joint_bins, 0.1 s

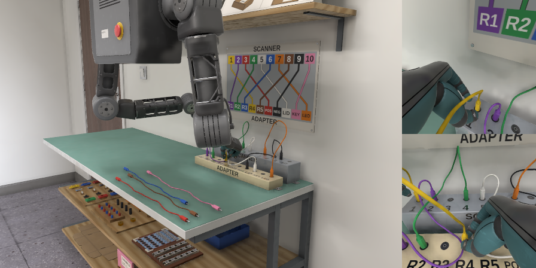R joints 0 11 -48 92 -22 -42 89, 432 59 62, 15 55 -82, 97 -26 1, 0, tips 15 37 124, 16 58 126, 7 45 63, -10 43 56. L joints -10 15 -16 108 -15 -52 86, 509 200 127, 40 -40 -82, -70 -71 1, 9, tips 15 -30 124, 15 -64 125, 6 -44 73, -10 -40 66. Torso joints 527. Base. Camera -510 -971 444, 60 77 -20, 79 -61 0

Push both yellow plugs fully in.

128 128 128 128 128 128 128 0 128 128 128 128 128 128 128 128 128 128 128 128 119 133 125 141 128 125 129 22 128 128 128 128 128 128 128 128 128 128 128 128 128 128 128 128
